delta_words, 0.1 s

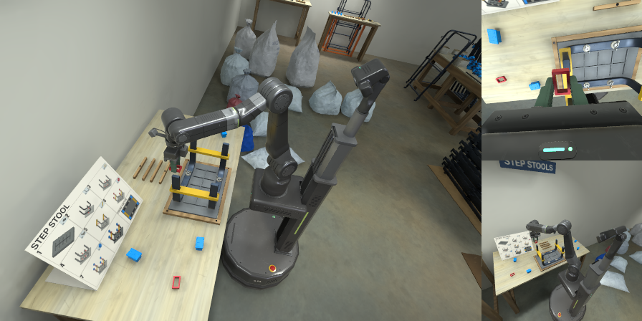R -148 741 704, 0 100 -1, 16 1 99, 27. Base. Camera 1047, 11 68 72, 99 -16 0

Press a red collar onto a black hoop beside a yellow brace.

R left 3 down 9 away 11 tipaway 1 ccw 3 close 27 B500500500
